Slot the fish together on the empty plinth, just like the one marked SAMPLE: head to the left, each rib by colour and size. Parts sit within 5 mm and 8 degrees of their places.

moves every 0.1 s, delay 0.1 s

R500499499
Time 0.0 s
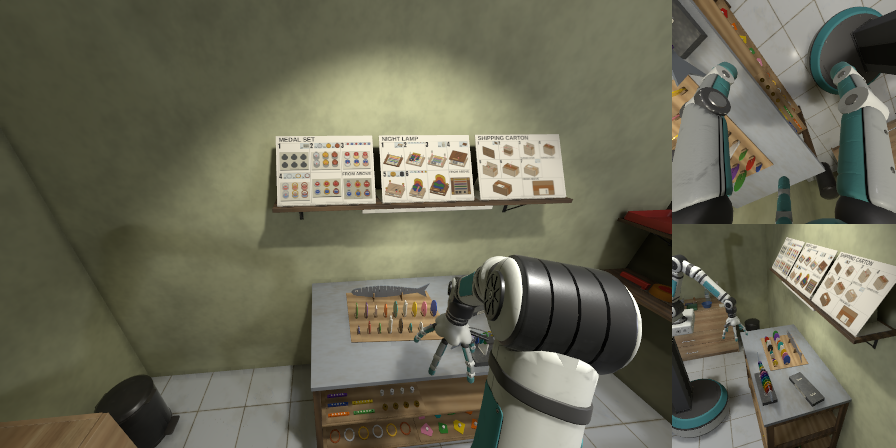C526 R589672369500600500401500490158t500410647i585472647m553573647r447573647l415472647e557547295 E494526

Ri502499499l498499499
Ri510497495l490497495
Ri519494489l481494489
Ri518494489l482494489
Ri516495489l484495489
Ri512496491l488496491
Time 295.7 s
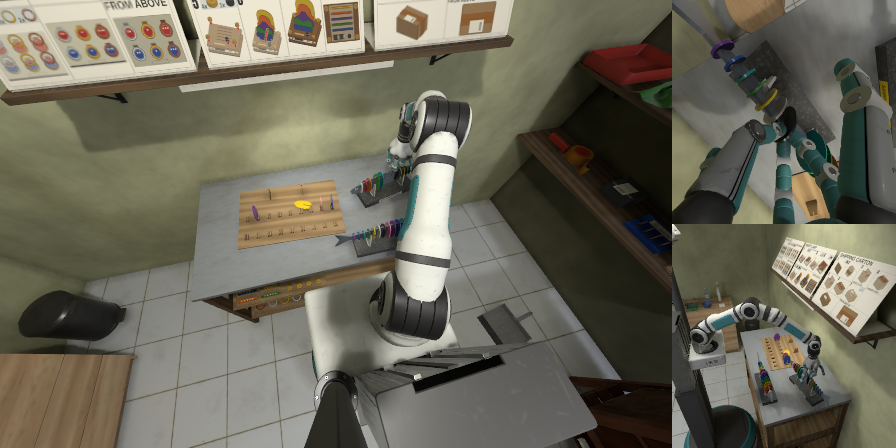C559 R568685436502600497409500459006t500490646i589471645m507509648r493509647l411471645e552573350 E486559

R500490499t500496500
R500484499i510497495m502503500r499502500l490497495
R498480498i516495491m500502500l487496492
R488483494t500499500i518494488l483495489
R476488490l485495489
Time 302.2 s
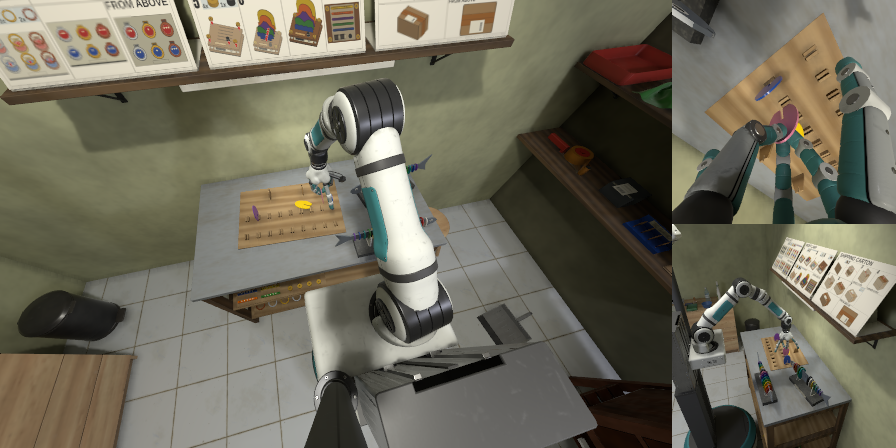C559 R486685405500600500402500481001t500492646i590471645m506507648r493507647l410470644e515555333 E486559

R533465502499496500500
R540470502499496500500
R545477503499496501500
R548482503499496501500
R549486504499496500500
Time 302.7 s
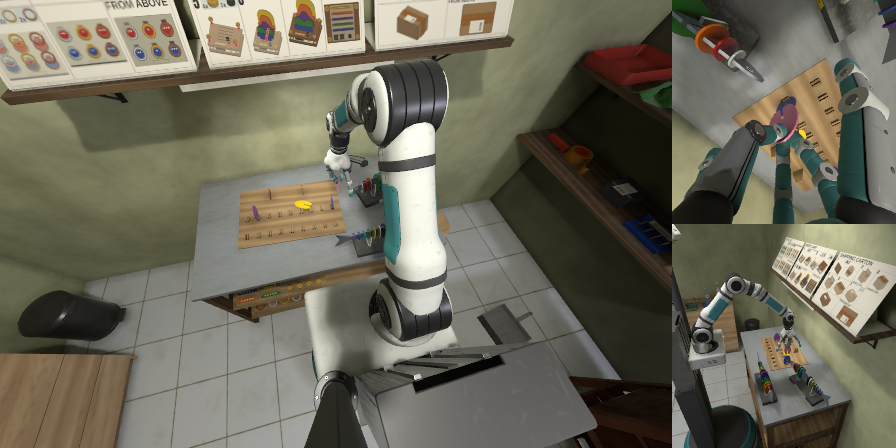C559 R507671407499600499404498474001t500492646i589471645m506507648r493507647l411471645e526547328 E486559

R550488505499496500500
R550491505499496500500
R550493506499496500500
R550495507500496500500
R550497508500495500500
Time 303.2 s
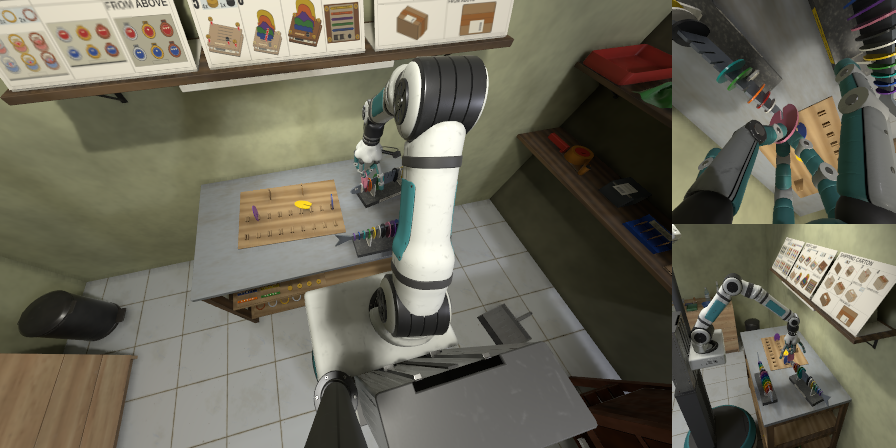C559 R535666410498600497406497466001t500492646i589471645m506507648r493507647l411471645e537546328 E486559

R550498510499495499500
R549499513499496499500
R546499518500496500500
R543499523500497500500
R532499530
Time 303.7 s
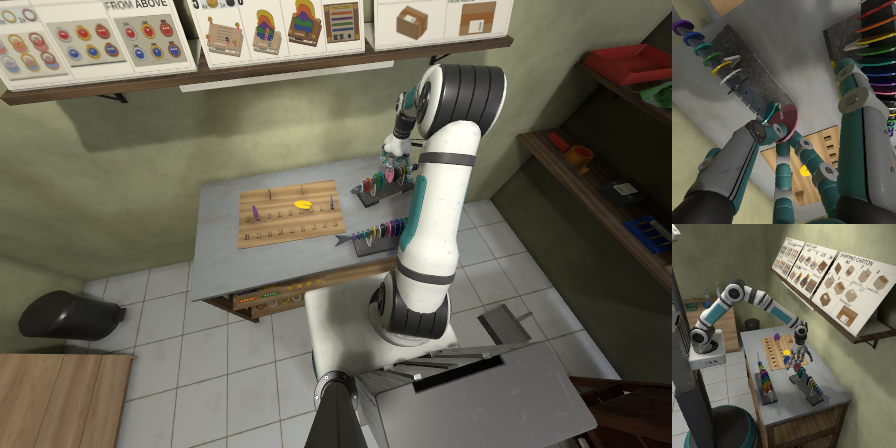C559 R560666420498600496409496459001t500492646i589471645m506507648r493507647l411471645e548553335 E486559

R519499534
R505500530
R497500523
R496502512
R498505502
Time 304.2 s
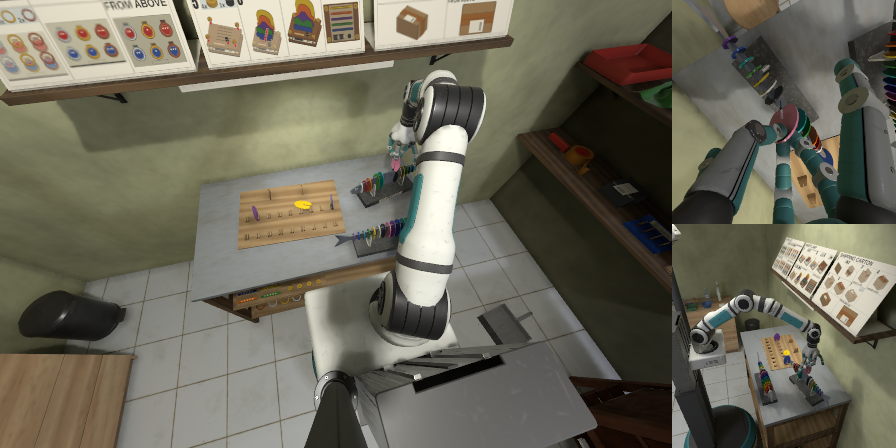C559 R564667434498600495409496459001t500492646i589471645m506507648r493507647l411471645e550564344 E486559

R500504499
R500503499
hold
R500500499500499500500
hold
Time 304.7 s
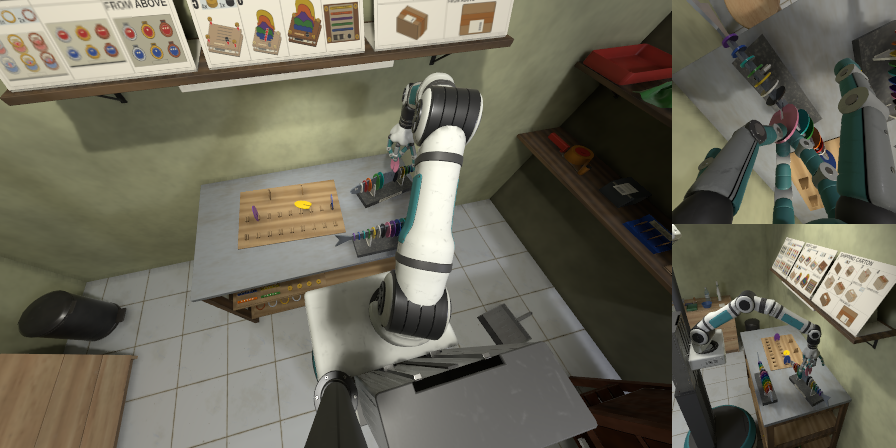C559 R564668434498600495409497458001t500492646i589471645m506507648r493507647l411471645e550564344 E486559

hold
hold
hold
hold
R499499498
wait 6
R499501499t500504498m494492494
R499504499499501501500
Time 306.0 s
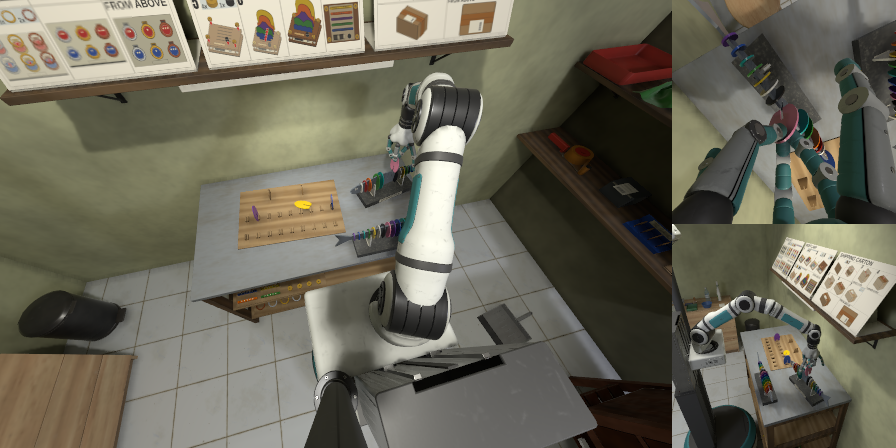C559 R564669434498600496409497458001t500492646i589471645m506507648r493507647l411471645e550564344 E486559

R499511499
R500517500
R500516499
R500512498
R500507499
